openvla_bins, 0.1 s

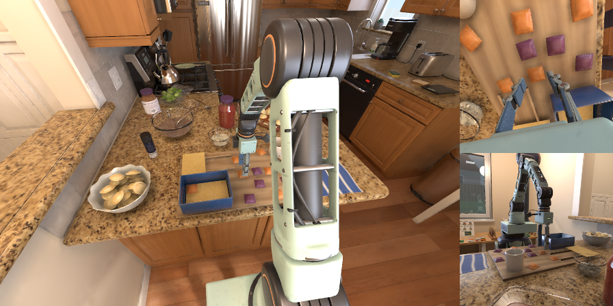R 59 60 771, -1 73 68, 17 67 -72, 56. Base. Camera 1552, 0 -73 -68

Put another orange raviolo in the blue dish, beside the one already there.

128 128 128 128 128 128 104 128 128 128
